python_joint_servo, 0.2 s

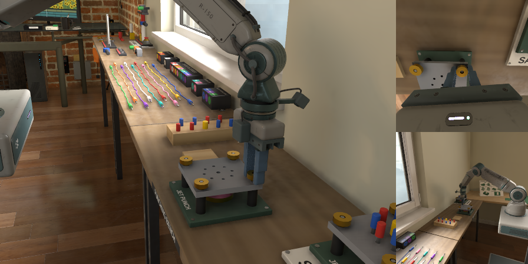R joints 5 58 -30 79 32 51 -51, 621 -241 79, 0 0 -100, 14 -99 0, 27. Torso joints 529. Base. Camera 327 -883 428, 25 90 -35, 96 -26 2
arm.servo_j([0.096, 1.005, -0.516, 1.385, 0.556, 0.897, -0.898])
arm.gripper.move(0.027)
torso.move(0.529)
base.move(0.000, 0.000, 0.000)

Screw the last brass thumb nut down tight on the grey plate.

arm.servo_j([0.038, 1.031, -0.612, 1.394, 0.664, 0.918, -0.472])
arm.gripper.move(0.000)
